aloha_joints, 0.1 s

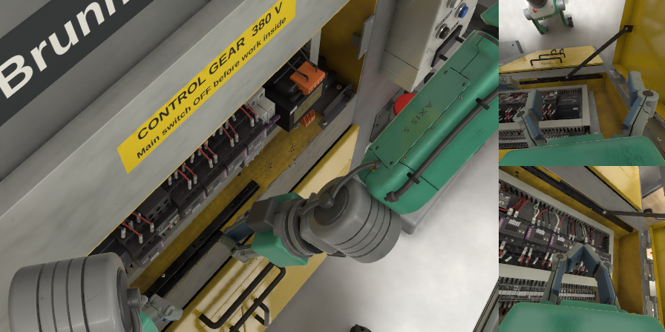R joints 154 -5 61 108 -77 -46 93, 434 92 1169, 65 17 -74, -26 97 0, 0. L joints 152 43 60 98 133 101 -133, 411 300 1278, 0 0 -100, 0 100 0, 116. Torso joints 321. Camera 226 330 1937, 29 -39 -88, -83 -55 -3
[2.646, 0.757, 1.041, 1.716, 2.324, 1.757, -2.320, 1.00, 2.684, -0.082, 1.073, 1.885, -1.352, -0.802, 1.622, 0.00, 0.321]

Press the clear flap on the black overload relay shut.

[2.644, 0.758, 1.040, 1.716, 2.322, 1.755, -2.321, 1.00, 2.734, -0.017, 1.161, 1.951, -1.309, -0.879, 1.625, 0.34, 0.322]
